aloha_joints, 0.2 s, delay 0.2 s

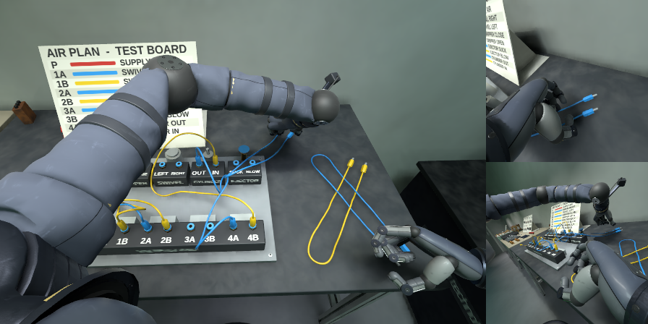R joints 14 54 -25 115 126 -64 -15, 341 -119 103, -58 65 -48, 62 74 26, 13, tips 17 27 107, 18 67 107, 6 43 75, -10 40 66, -21 39 59. L joints 90 17 -107 74 -124 91 -30, 673 156 47, 36 -6 -93, -16 -99 0, 14, tips 17 -27 107, 17 -67 108, 6 -44 74, -10 -40 66, -22 -39 60. Torso joints 680. Base. Head 26 49. Camera 121 33 526, 59 29 -75, 44 -90 0
[1.563, 0.301, -1.865, 1.299, -2.170, 1.594, -0.524, 0.14, 0.017, -0.027, 0.107, 0.017, -0.067, 0.108, 0.006, -0.044, 0.074, -0.010, -0.040, 0.066, -0.022, -0.039, 0.060, 0.240, 0.951, -0.440, 2.006, 2.207, -1.110, -0.267, 0.14, 0.017, 0.027, 0.107, 0.018, 0.067, 0.107, 0.006, 0.043, 0.075, -0.010, 0.040, 0.066, -0.021, 0.039, 0.059, 0.680, 0.000, 0.000, 0.000, 0.452, 0.852]

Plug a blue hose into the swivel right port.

[1.537, 0.292, -1.879, 1.282, -2.189, 1.571, -0.512, 0.14, 0.017, -0.027, 0.107, 0.017, -0.067, 0.108, 0.006, -0.044, 0.074, -0.010, -0.040, 0.066, -0.021, -0.039, 0.060, 0.241, 0.950, -0.440, 2.005, 2.207, -1.110, -0.267, 0.13, 0.017, 0.027, 0.107, 0.018, 0.067, 0.107, 0.006, 0.043, 0.075, -0.010, 0.040, 0.066, -0.021, 0.039, 0.060, 0.680, 0.000, 0.000, 0.000, 0.451, 0.852]
